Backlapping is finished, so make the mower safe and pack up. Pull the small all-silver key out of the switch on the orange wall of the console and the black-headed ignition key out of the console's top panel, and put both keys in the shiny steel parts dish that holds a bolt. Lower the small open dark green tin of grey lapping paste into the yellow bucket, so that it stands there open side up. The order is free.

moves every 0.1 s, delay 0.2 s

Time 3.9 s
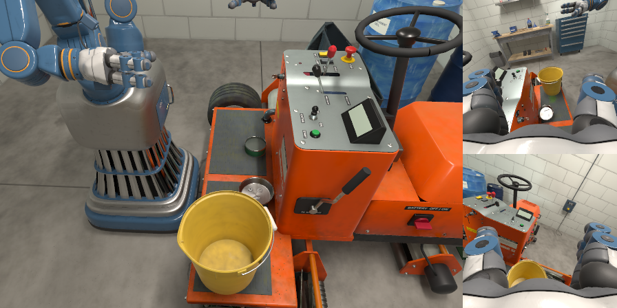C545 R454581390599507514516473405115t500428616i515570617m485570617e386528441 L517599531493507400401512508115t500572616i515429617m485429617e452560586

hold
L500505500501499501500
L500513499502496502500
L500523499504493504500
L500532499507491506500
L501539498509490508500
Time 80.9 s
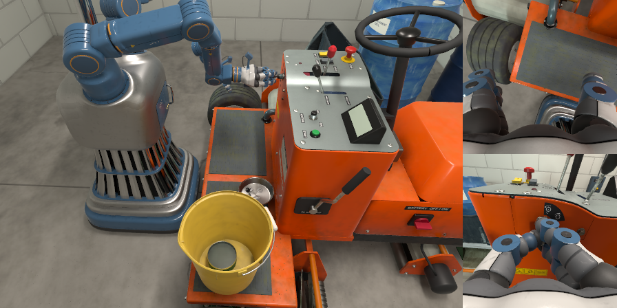C545 R536660512600504499499500400000t500494611i517504617m483507618e472591474 L491708578545588514529500404115t500572616i515429617m485430617e445600616

hold
R497500500
R495500500
R493500501
R492499501
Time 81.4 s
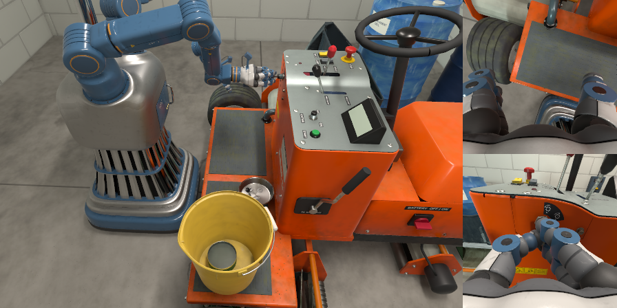C545 R535660512600504499499500400000t500494611i517504617m483507618e472591474 L491708578545588514529500404115t500572616i515429617m485430617e445600616

R491499500
R490499500
R489500500
R490500500
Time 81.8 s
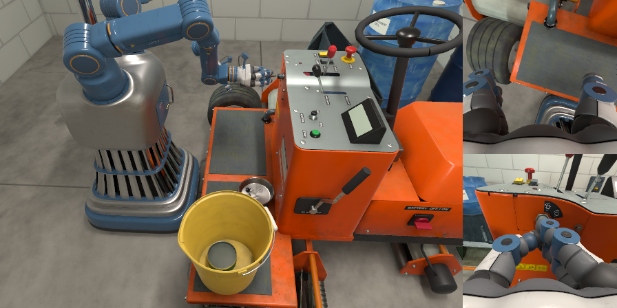C545 R532660512600504499499500400000t500494611i517504617m483507618e471591475 L491708578545588514529500404115t500572616i515429617m485430617e445600616

R491500500
R493499500
hold
R499500500
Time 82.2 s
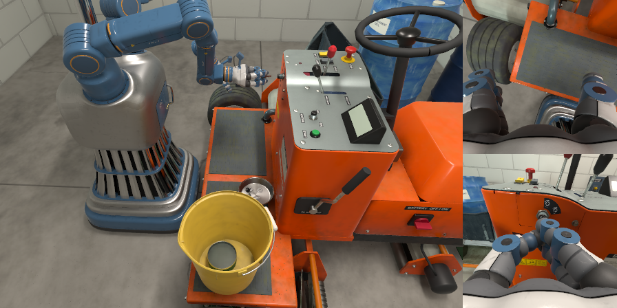C545 R527660512600504499499500400000t500494611i517504617m483507618e471590475 L491708578545588514529500404115t500572616i515429617m485430617e445600616

hold
hold
R499505495500500503500
R499512490500500506500
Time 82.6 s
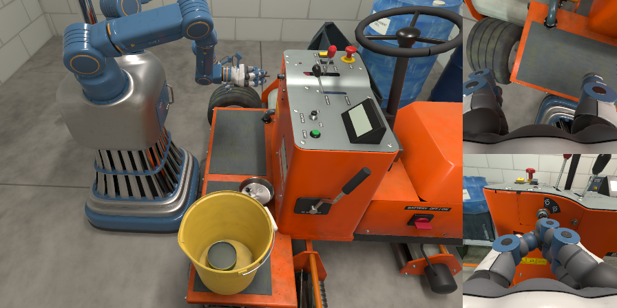C545 R527660512600504499499500400000t500494611i517504617m483507618e471590475 L491708578545588514529500404115t500572616i515429617m485430617e445600616

R499519483500501508500e502501490
R499526479500501511500e502501487
R499532474501501514500e503503481
R499536471501501516500e503504477
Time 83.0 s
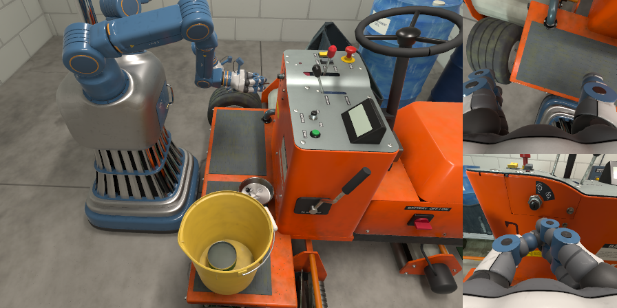C545 R526666507599513498498500400000t500494611i517504617m483507618e472591473 L491707578545588513529500404115t500572616i515429617m485430617e445600616

R498537469501501517500e502503477
R498538469501501517500
R498537469501500517500
R499538469500500517500
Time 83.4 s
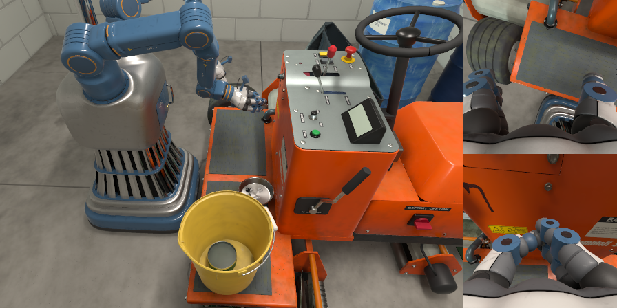C545 R526682494593537497496501400000t500494611i517504617m483507618e473592464 L491708578545588514529500404115t500572616i515429617m485430617e445600616

R499538469500501517500
R498538469501501517500
R498537469501501517500
R498537469501501517500
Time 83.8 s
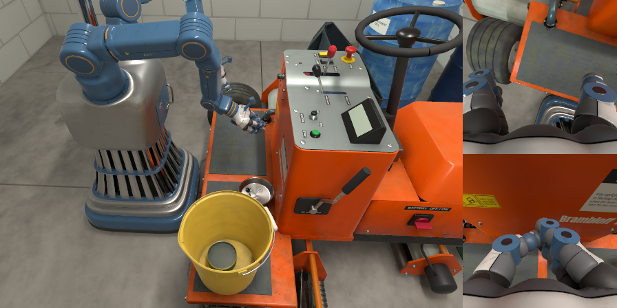C545 R525699481581559497495501400000t500494611i517504617m483507618e473596454 L491708578545588513529500404115t500572616i515429617m485430617e445600616

R498538469500501517500
R499538469500501517500
R499537470501501517500
R498535471501501516500
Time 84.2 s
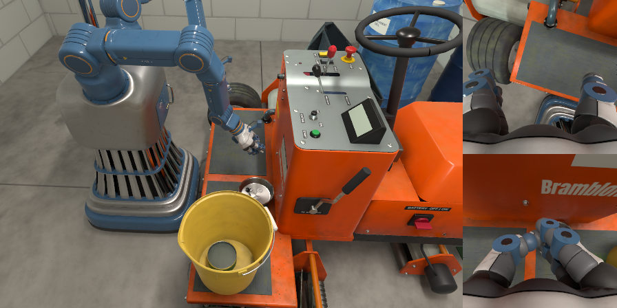C545 R524716467563577496493500400000t500494611i517504617m483507618e473601447 L491707578545588514529500404115t500572616i515429617m485430617e445600616

R498531474501501514500
R499525479501500512500
R499518485500500509500
R500512491500500506500
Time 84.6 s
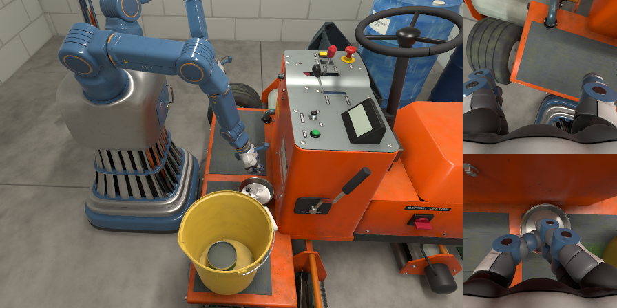C545 R524731455544590497492501400000t500494611i517504617m483507618e473609446 L491707578545588514529500404115t500572616i515429617m485430617e445600616

R500505496
hold
hold
hold
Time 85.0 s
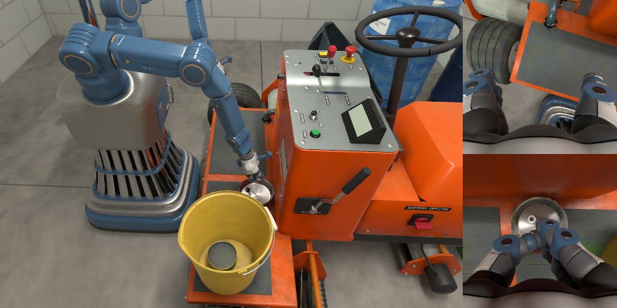C545 R524736451537593497492500400000t500494611i517504617m483507618e473614450 L491708578545588514529500404115t500572616i515429617m485430617e445600616

R501507501
R504514501
R506522501
R508528501
R507531501
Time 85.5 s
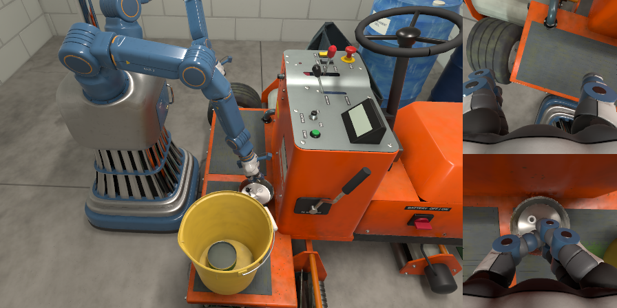C545 R525739451537593497492500400000t500494611i517504617m483507618e473617451 L491708578545588514529500404115t500572616i515429617m485430617e445600616

R507530501
R504524501
R502518501
R501514500
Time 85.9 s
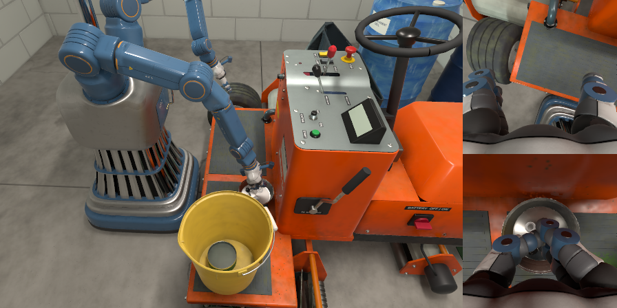C545 R528752452537593497492500400000t500494611i517504617m483507618e471633456 L491707578545588514529500404115t500572616i515429617m485430617e445600616

R500511500
R499505500
R500501500
hold
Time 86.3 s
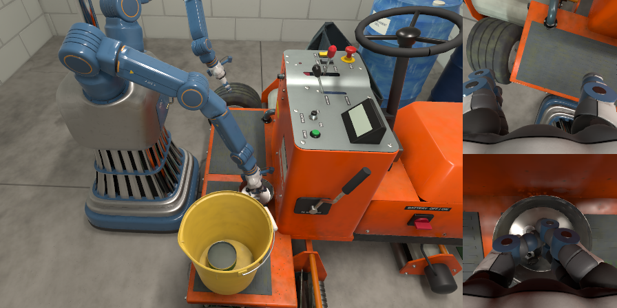C545 R528759452537593497492500400000t500494611i517504617m483507618e467642459 L491708578545588514529500404115t500572616i515429617m485430617e445600616

hold
Rt500493504i499504502m500499500
Rt500488505i500506503m500499500
Rt500491502i500506503m501500500
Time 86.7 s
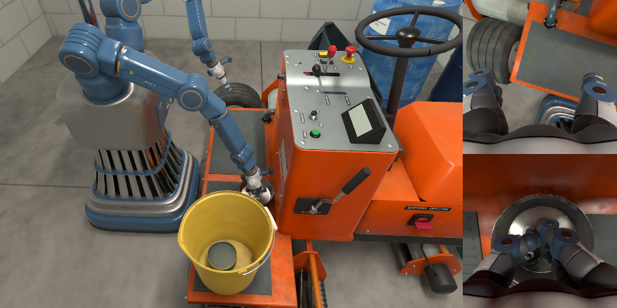C545 R528759452537593497492500400000t500494611i517504617m483507618e467643459 L491708578545588514529500404115t500572616i515429617m485430617e445600616

Rt500492500i500506503
Rt500490501i499506502
Rt500489503i499506502
Rt500493502i499507502
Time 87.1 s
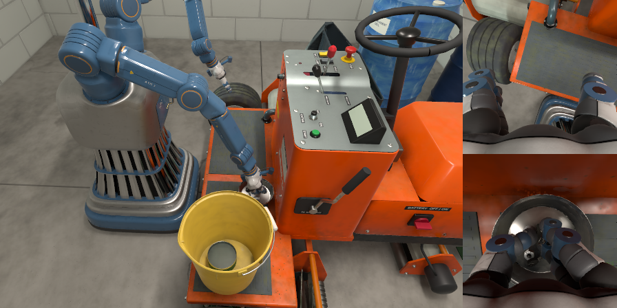C545 R528759452537593497492500400001t500484614i517509620m484507618e467643459 L491708578545588514529500404115t500572616i515429617m485430617e445600616

Rt500497501i499507502
Ri499507502
Ri499507502
hold
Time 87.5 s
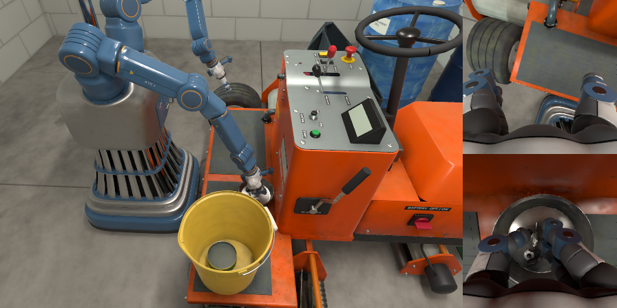C545 R528759452537593497492500400012t500475616i516512621m484507618e467643459 L491708578545588514529500404115t500572616i515429617m485430617e445600616

Rt500501500i500507502
R500498500t500503500i500505500m500506500
R500491500t500497500i500510495m501517500
R500481500t500491500i500514496m501520499
R499470500t500485500i500519495m501526500
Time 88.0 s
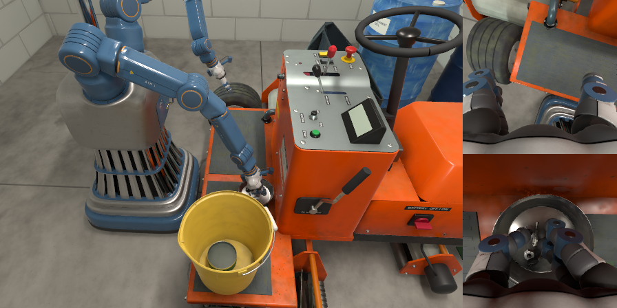C545 R528759452537593497492500400013t500476616i515516623m484507618e467643459 L491708578545588514529500404115t500572616i515429617m485430617e445600616

R495461500t500484500i500520498m500522500
R489454500t500489500i500514499m500517500
R482453501i500510499
R480458501
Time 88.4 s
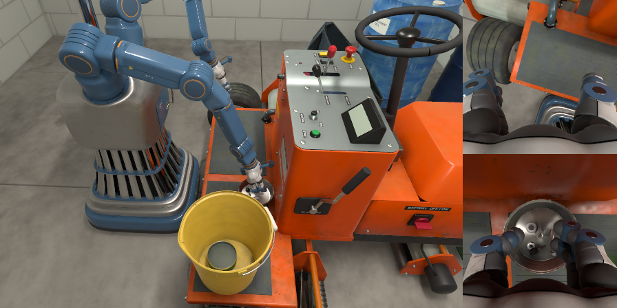C545 R528747452538593497492500400043t500464616i515530618m485530618e472627454 L491708578545588514529500404115t500572616i515429617m485430617e445600616

R481465501
R486475500
R491484500
R495492500
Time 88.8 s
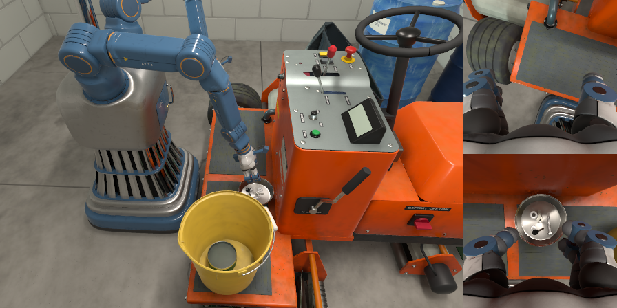C545 R520728453538593497492500400058t500459616i515539618m485540618e473605447 L491708578545588514529500404115t500572616i515429617m485430617e445600616

hold
hold
hold
hold
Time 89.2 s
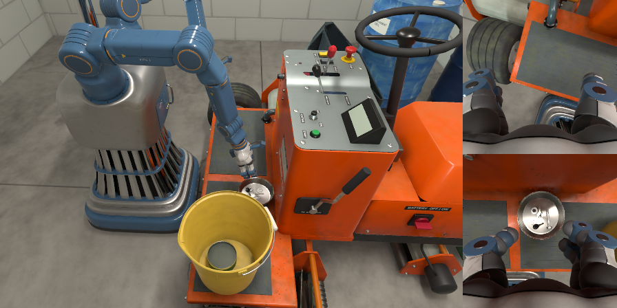C545 R517724453537593497492500400059t500458616i515540617m485540618e472600446 L491708578545588514529500404115t500572616i515429617m485430617e445600616

hold
hold
hold
hold
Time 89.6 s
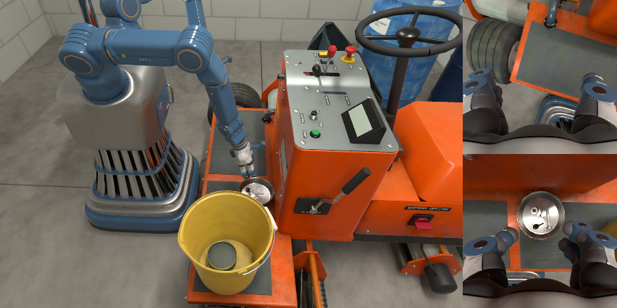C545 R517724453537593497492500400059t500458616i515540617m485540618e472600446 L491707578545588514529500404115t500572616i515429617m485430617e445600616

hold
hold
hold
hold
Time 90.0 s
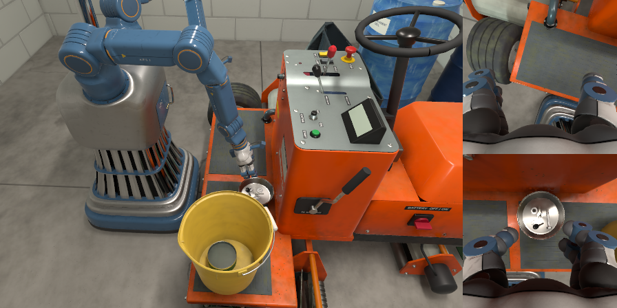C545 R517724453537593497492500400059t500458616i515540617m485540618e473600446 L491707578545588514529500404115t500572616i515429617m485430617e445600616

done
